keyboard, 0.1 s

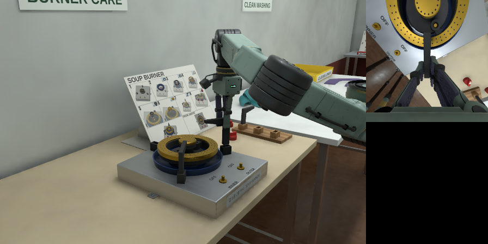R 128 317 980, -1 100 0, -38 0 93, 12. Base. Camera 479, 0 31 95, 100 1 0

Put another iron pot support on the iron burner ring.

> f2 w1 x12
